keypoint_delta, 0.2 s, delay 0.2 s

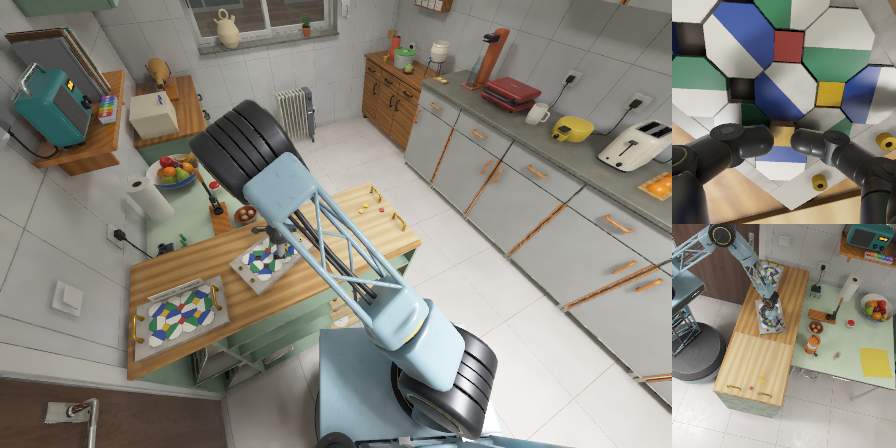R -217 871 552, 0 100 0, -6 0 100, 13, tips 0 -21 158, 30 117 164, 0 16 160, -30 115 165. Base. Camera 908, 0 79 62, 100 0 0

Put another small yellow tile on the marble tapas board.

R500503500499499505499499496t500500500i500500500r500500500 B500500500
